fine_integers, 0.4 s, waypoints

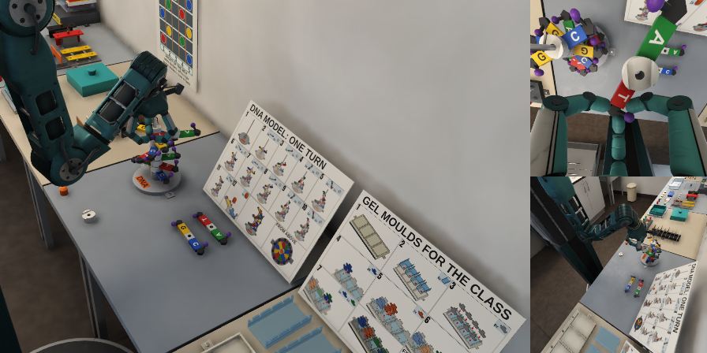R 358 122 231, 0 -1 -100, -34 -94 1, 19, tips 0 -22 136, 17 10 135, -10 6 136. Base. Camera -91 -939 1016, 49 63 -61, 83 -56 8
35782,12225,23085,30885,-5435,-38,1881,0,-2151,13608,1712,989,13516,-1025,592,13600,0,0,0

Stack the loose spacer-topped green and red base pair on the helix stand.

36107,24542,26813,30882,-5976,-43,441,0,-1644,13313,1112,888,13217,-446,204,13135,7,0,1
